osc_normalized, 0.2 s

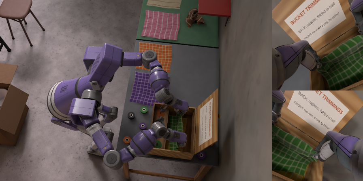R 644 -242 928, 16 0 -99, 99 0 16, 0, tips 15 30 124, 20 43 123, 4 45 125, -13 47 122. L 643 -60 927, 16 0 -99, -99 0 -16, 0, tips 15 -32 124, 21 -46 124, 4 -45 125, -12 -47 122. Base. Camera 481 -859 2583, -7 49 -87, 99 14 -1

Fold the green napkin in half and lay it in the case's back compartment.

[0.098, 0.013, -0.114, 0.001, -0.054, 0.001, 0.99, 0.000, 0.000, 0.000, 0.000, 0.000, 0.000, 0.000, 0.000, 0.000, 0.000, 0.000, 0.000, 0.098, 0.016, -0.110, 0.010, -0.061, 0.000, 1.00, 0.000, 0.000, 0.000, 0.000, 0.000, 0.000, 0.000, 0.000, 0.000, 0.000, 0.000, 0.000, 0.000, 0.000, 0.000]
